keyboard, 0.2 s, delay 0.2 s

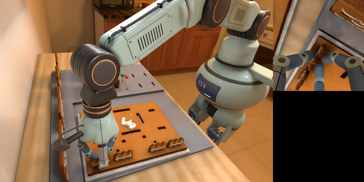R -55 396 272, 4 100 -9, -35 10 93, 16, tips 0 -19 147, 11 8 144, -12 9 145. Base. Camera 447, 5 55 83, 100 -10 0

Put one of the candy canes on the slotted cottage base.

> r5 w1 z7 index 1 0 1
